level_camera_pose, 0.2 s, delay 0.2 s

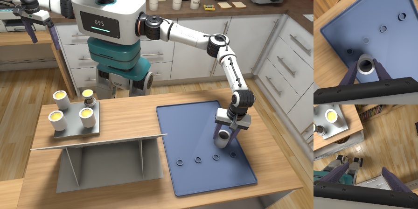R -529 604 916, 0 100 0, -94 0 35, 128. L 334 791 505, 0 100 0, -97 0 25, 57. Base. Camera 837, 3 75 66, 100 -5 0
R368651479500600500406500535128 L583698376500600500403500525057 B500500500

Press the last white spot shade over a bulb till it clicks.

L576692378500600500403500525048
